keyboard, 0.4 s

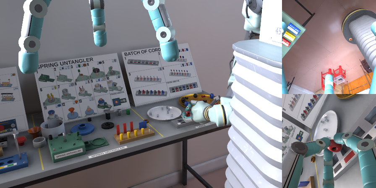R 184 498 1108, -39 30 87, 12 95 -28, 13, tips 0 -6 146, 17 8 147, -17 8 147. L -49 56 316, 0 100 0, -15 0 99, 142, tips 0 82 147, 71 -41 147, -71 -41 147. Base. Camera 553, -2 34 94, 100 5 0

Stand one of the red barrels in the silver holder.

R> d1 f11 x13
